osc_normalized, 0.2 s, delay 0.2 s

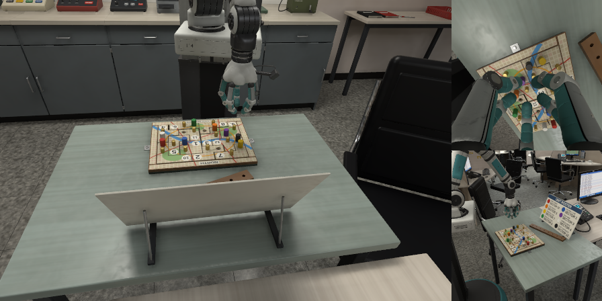R 429 146 149, 0 0 -100, 45 -89 0, 34, tips 0 -25 147, 24 -8 146, 15 20 146, -15 21 147, -24 -8 147. Base. Camera 1196 141 568, -79 -3 -62, -7 100 4

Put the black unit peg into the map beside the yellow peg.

done
